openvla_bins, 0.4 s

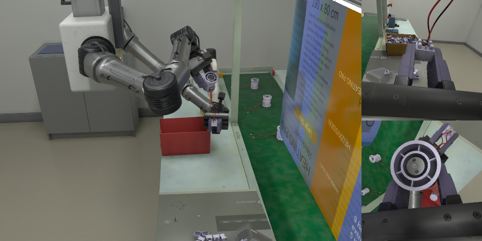R 95 -147 1359, 49 82 29, -70 57 -44, 41. L 126 23 1378, -18 27 -94, -98 -3 18, 21. Base. Camera 1712, -4 -88 -47

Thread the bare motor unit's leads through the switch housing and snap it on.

128 128 128 128 128 128 85 128 123 128 128 128 128 0 128 128 128
